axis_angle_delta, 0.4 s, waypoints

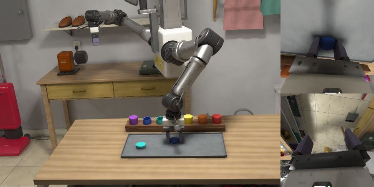R 453 -251 330, 0 0 -100, 0 -100 0, 94. L 188 685 25, 0 0 -100, 96 -29 0, 44. Base. Camera 546 2113 763, -14 -93 -33, -98 18 -8

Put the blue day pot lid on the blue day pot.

right position: 0.0 0.0 0.0
left position: 0.2 -0.4 1.1; rotation: 0.94 0.06 -0.33 0.1; gripper: 3.8
base: 0.0 0.0 0.0
